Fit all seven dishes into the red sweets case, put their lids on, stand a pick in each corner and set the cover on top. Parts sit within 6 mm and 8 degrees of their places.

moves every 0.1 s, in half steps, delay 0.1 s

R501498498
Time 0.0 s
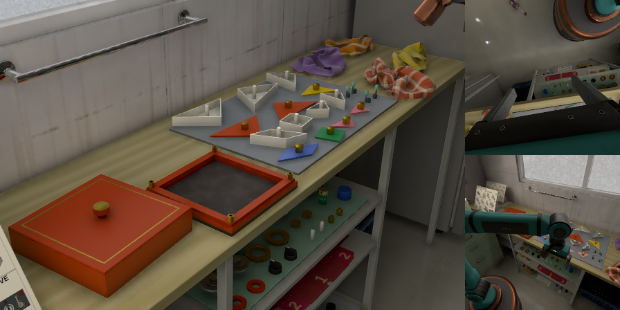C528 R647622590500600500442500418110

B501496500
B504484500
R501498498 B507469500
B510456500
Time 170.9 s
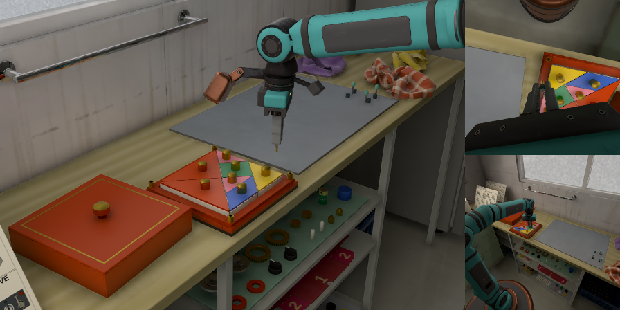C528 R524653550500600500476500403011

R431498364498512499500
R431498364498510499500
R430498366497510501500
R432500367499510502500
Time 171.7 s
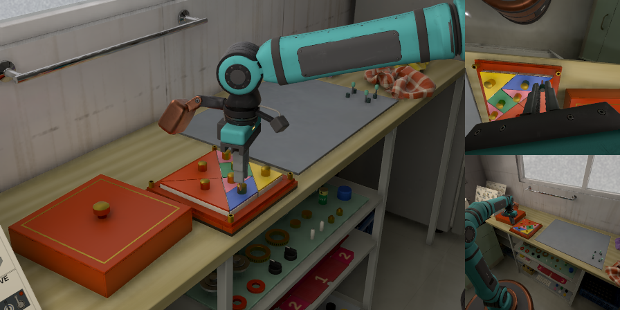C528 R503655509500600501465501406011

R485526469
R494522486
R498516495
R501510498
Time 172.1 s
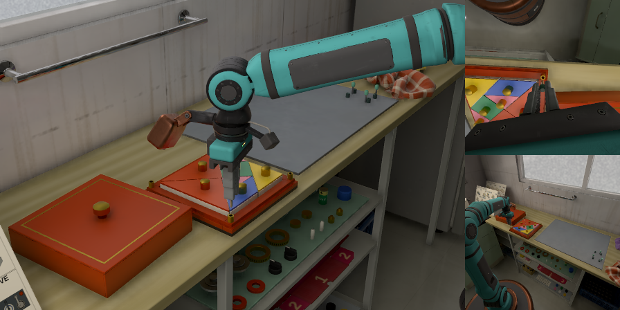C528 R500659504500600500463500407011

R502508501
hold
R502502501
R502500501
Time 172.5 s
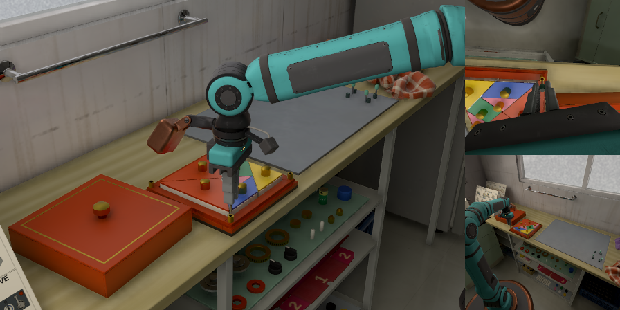C528 R500660504500600499464500407011

hold
hold
hold
R503500499
R503504499
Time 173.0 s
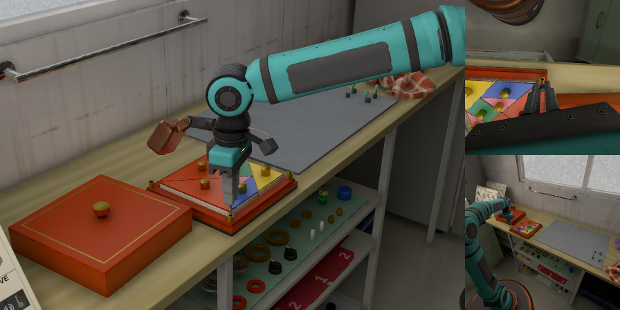C528 R500661504500600499464500407011

R502508501
R502510501
R502510501
R503510499
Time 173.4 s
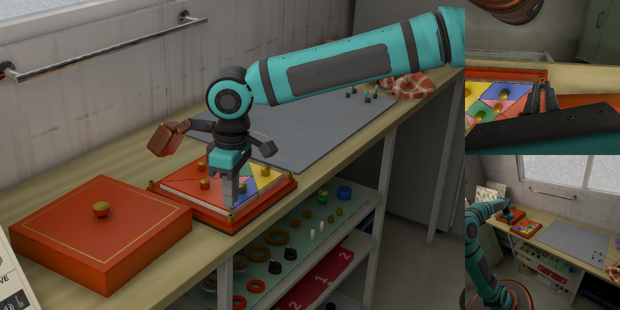C528 R500663504500600499464500407011

R503510499
R503512499
R504512502
R502512501
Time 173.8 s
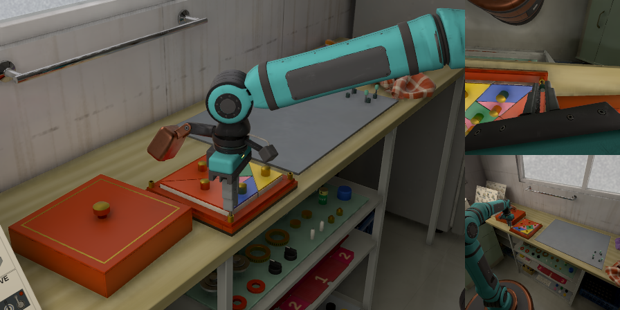C528 R500665504500600499464500407011

R502508501
R502506501500500500515
hold
hold
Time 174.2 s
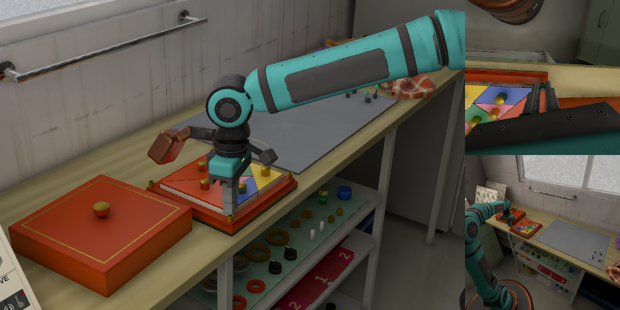C528 R500666504500600499464500407026

hold
hold
hold
R503496499
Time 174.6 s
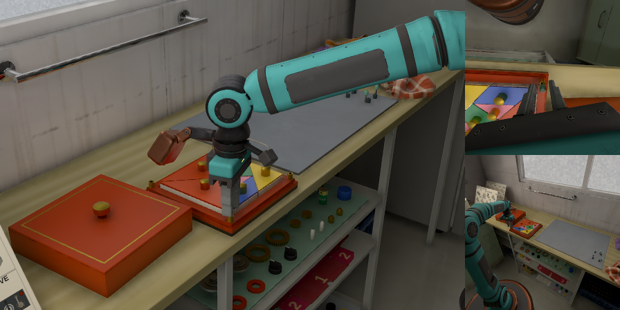C528 R500666504500600499464500407026

R503490499
R503482499
R502470501
R504460502
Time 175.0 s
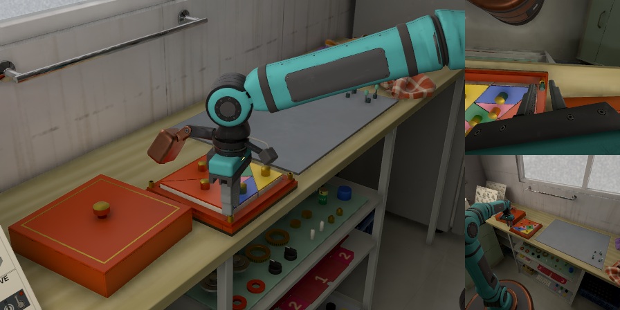C528 R500664504500600499464500407026

R509458509
R517464520500502500500
R530474545
R544484571500504500500
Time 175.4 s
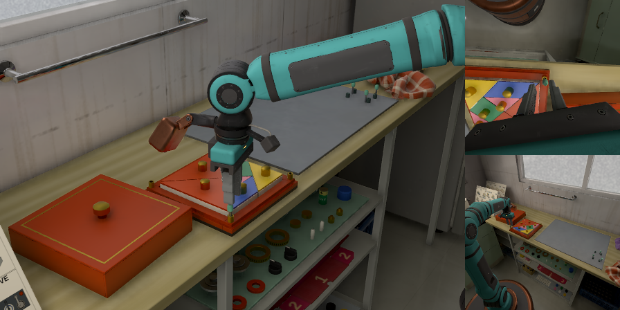C528 R502659507500600499463500407026

R559492594500504500500
R571496610502506501500
R578498618
R581498621502506501500
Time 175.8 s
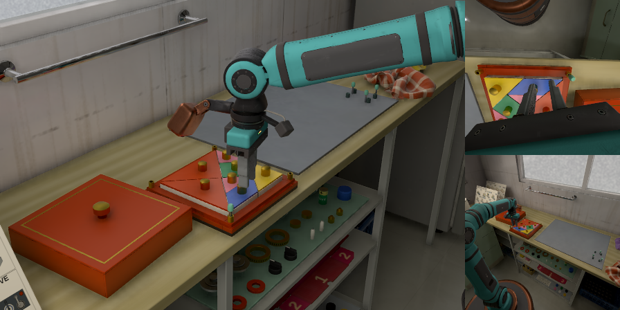C528 R512658523500600499460499408026

R580498623
R580498623501506498500
R580498623501506498500
R577498624501506498500
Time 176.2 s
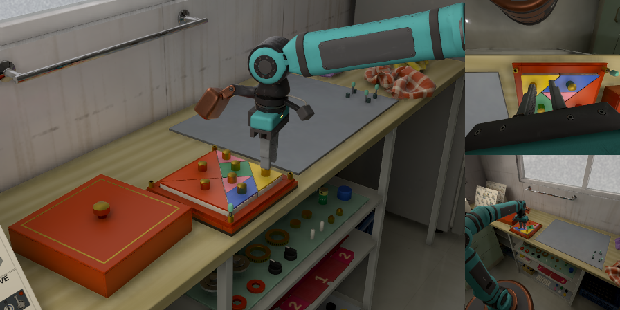C528 R522658540500600499458499409026

R579498625503506499500
R580498623
R580498623503504499500
R580498623501506498500
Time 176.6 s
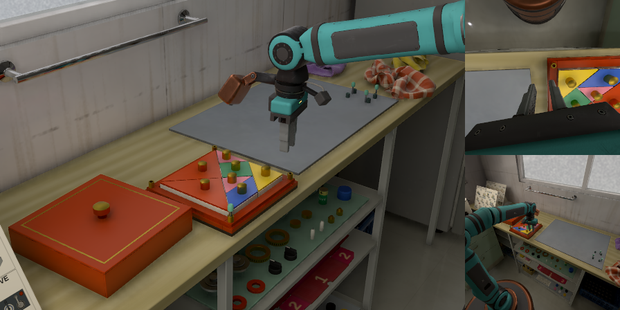C528 R536658563500600499455499411026

R579498625501506498500
R579498625501506498500
R580498623503506499500
R580498623
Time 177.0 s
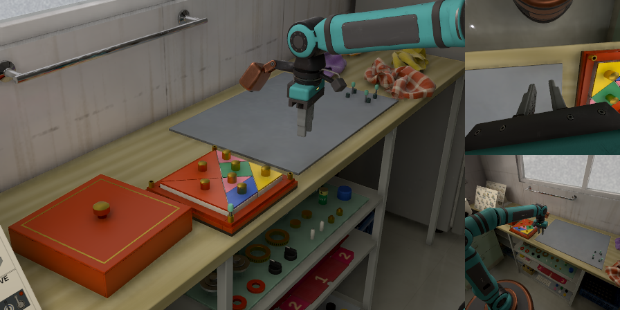C528 R548658583500600499452499412026

R580498623503506499500
R577498624
R578500622500506500500
R578498622
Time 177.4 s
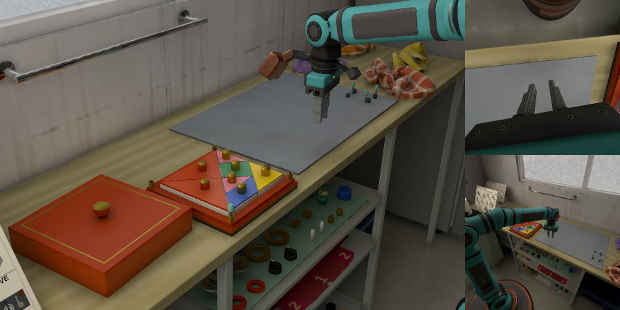C528 R560658603500600499449499414026

R580500623501506498500
R579498625
R577500624503506499500
R577498624503506499500
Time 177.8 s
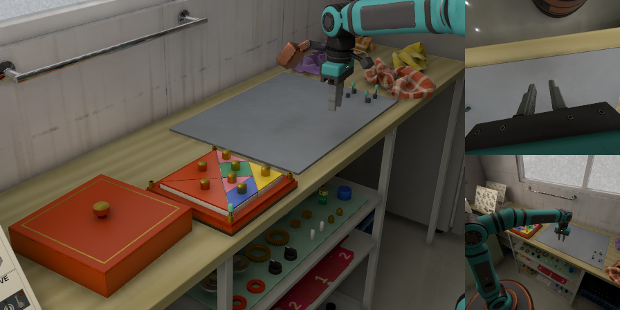C528 R572658623500600499447499415026

R578498622503506499500
R578498622501506498500
R578498622
R578498622501506498500
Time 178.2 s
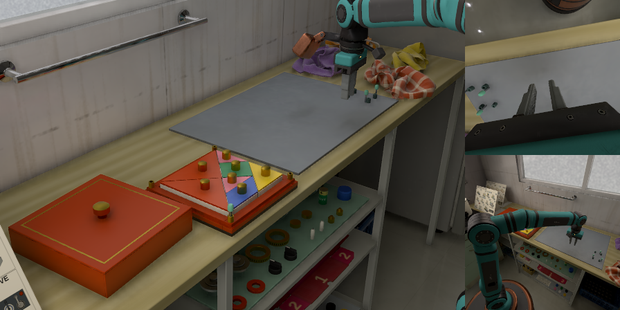C528 R584658643500600499444499417026

R579500621
R577504620501506498500
R572510612
R564518601502504501500
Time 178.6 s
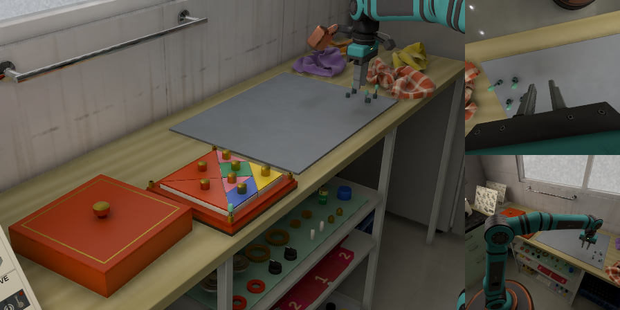C528 R596659662500600499442499419026

R549524575502504501500
R535526550
R520522526
R510514512
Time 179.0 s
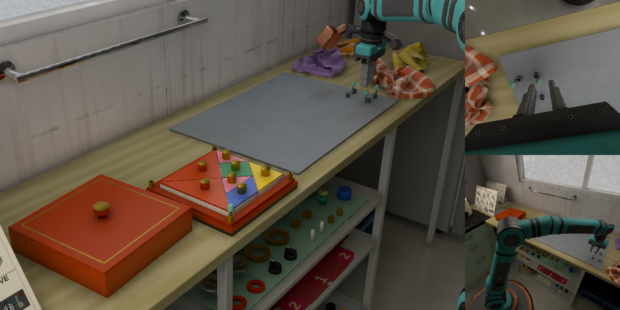C528 R603664673500600499440499420026

R503508504
R501504498
R499502497
hold
